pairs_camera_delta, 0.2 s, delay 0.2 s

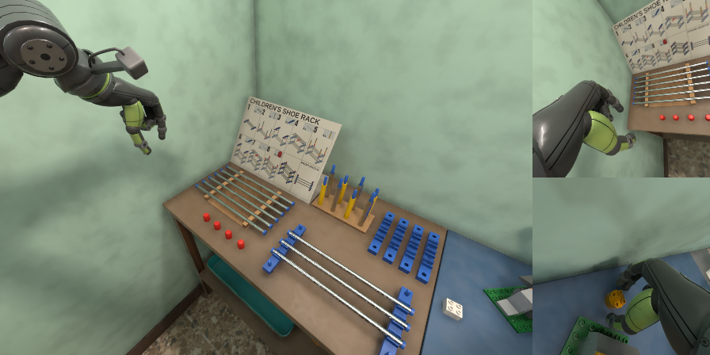R 776 294 531, 0 77 64, 100 -2 3, 47, tips 15 16 124, 23 78 125, 6 78 125, -10 40 66, -21 40 59. L -234 -76 450, 0 76 65, -17 64 -75, 25, tips 15 -19 125, 15 -75 125, 6 -44 74, -10 -40 67, -21 -39 59. Base. Camera 597, 0 -76 -65

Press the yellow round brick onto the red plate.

R: position x=+0 y=+4 z=+3 grip=-1 thumb thumb_x=+0 thumb_y=+0 thumb_z=+0 index index_x=+0 index_y=+0 index_z=+0 middle middle_x=+0 middle_y=+0 middle_z=+0 ring ring_x=+0 ring_y=+0 ring_z=+0 little little_x=+0 little_y=+0 little_z=-1 | L: position x=+0 y=+0 z=+0 rotation rx=-0.1 ry=+0.0 rz=+0.0 grip=+1 thumb thumb_x=+0 thumb_y=+0 thumb_z=+0 index index_x=+1 index_y=+0 index_z=+0 middle middle_x=+0 middle_y=+0 middle_z=+0 ring ring_x=+0 ring_y=+0 ring_z=+0 little little_x=+0 little_y=+0 little_z=+0 | base forward=+0 left=+0 turn_left=+0.0
